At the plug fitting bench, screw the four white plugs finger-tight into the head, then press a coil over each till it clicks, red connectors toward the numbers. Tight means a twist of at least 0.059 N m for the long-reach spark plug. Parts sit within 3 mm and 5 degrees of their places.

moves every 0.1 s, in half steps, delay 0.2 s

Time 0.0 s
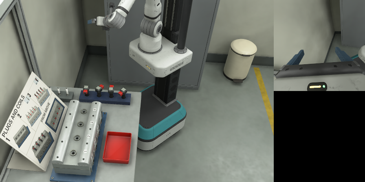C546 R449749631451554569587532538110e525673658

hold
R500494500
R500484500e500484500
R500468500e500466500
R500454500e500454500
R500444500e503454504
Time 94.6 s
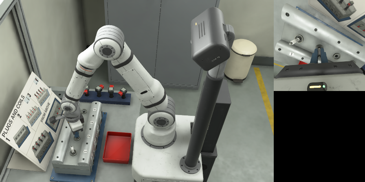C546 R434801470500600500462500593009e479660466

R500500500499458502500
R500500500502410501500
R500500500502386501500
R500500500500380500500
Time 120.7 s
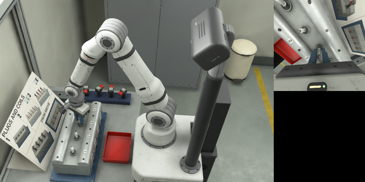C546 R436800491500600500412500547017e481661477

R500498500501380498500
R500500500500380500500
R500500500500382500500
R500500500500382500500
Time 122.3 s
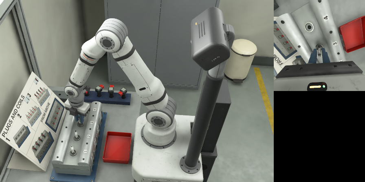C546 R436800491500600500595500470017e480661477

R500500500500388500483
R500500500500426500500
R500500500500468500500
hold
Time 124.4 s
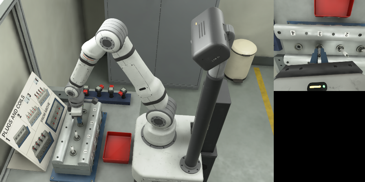C546 R436800491500600500494500400009e480661477

R498500499500620500500
R500500500499620502500
R500500500499620502500
R500500500500620500500
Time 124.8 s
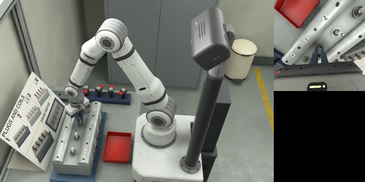C546 R436800491500600500422500437009e480661477

R500500500500620500500
R500500500500620500500
R500500500499618502500
R500500500500618500500
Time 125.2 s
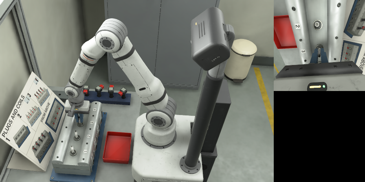C546 R436800491500600500401500516009e480661478

R500500500500620500500
R500500500500620500500
R500500500500620500500
R500500500500612500515
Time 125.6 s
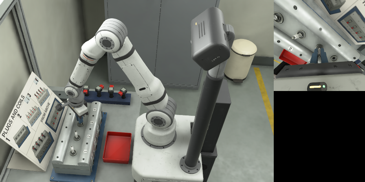C546 R436800491500600500445500584009e480661478

R500500500502572501508
R500500500500522500500
R500500500500458500500
R500500500500410500500
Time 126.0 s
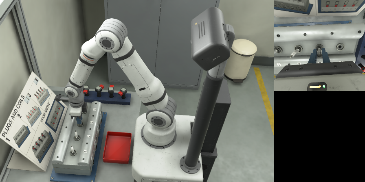C546 R436800491500600500504500600017e480661478

R500498500500386500500
R500498500500382500500
R500500500500380500500
R500500500500380500500
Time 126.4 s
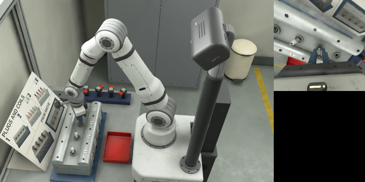C546 R436800491500600500447500585017e480661477

R500500500500380500500
R500500500500380500500
R500500500500380500500
R500500500500382500500
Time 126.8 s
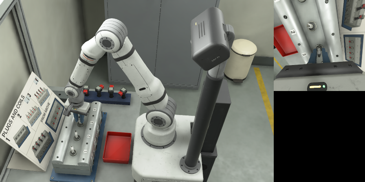C546 R436800491500600500402500518017e480661478

R500498500500382500500
R500500500502382501500
R500500500502380501500
R501500498501380498500
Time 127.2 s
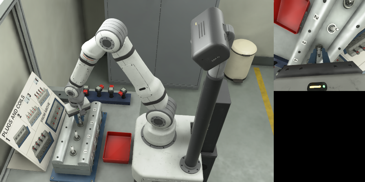C546 R436800491500600500420500439017e480661478

R502500501501380498500
R500500500500380500500
R500500500500382500500
R500498500500382500500
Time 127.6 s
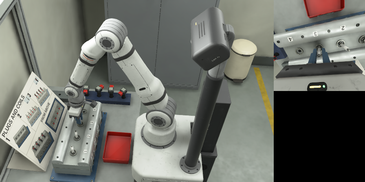C546 R436800491500600500492500400017e480661477

R500498500502380501500
R500500500502380501500
R500500500501380498500
R500500500501382498500
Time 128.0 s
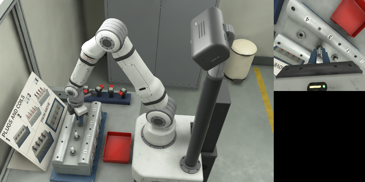C546 R436800491499600500568500427017e480661478

R500500500500382500500
R502500501500380500500
R502500501500380500500
R500500500500388500483
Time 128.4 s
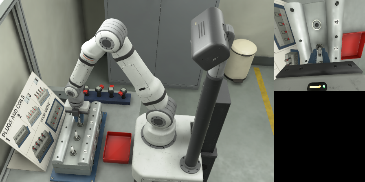C546 R436800491500600500600500500017e480661478

R500500500500426500500
R500498500500468500500
hold
hold
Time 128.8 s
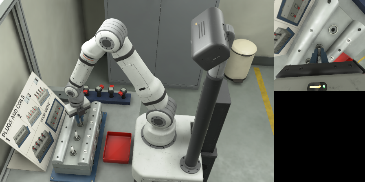C546 R436800491500600500580500560009e480661478

hold
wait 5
R500496500502546501500
R500496500500592500500
R498496499499618502500
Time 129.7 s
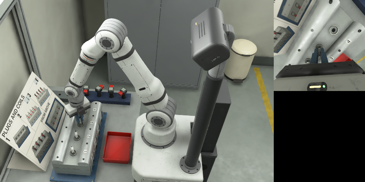C546 R436800491501600500581500559009e480661478

R498498499500620500500
R498498499500620500500
R500498500499620502500
R500498500499620502500
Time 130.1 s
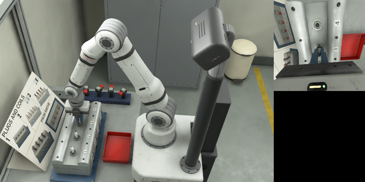C546 R436800491501600500599499483009e480661478

R498498499500620500500
R498498499500618500500
R500498500499618502500
R498498499499620502500
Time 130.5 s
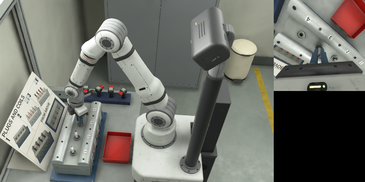C546 R436801491500600500554500416009e480661478

R498498499500620500500
R498498499500620500500
R500498500499620502500
R500498500499620502500
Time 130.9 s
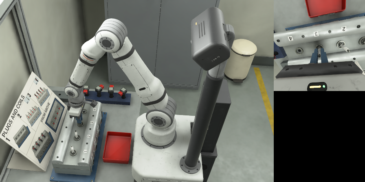C546 R436801491500600500474500403009e480661478

R498498499500620500500
R500498500500620500500
R500498500499620502500
R498498499499620502500
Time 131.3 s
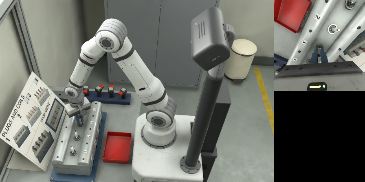C546 R436801491501600500411501454009e480661478

R498498499500620500500
R498498499499620502500
R500498500499620502500
R498498499499620502500
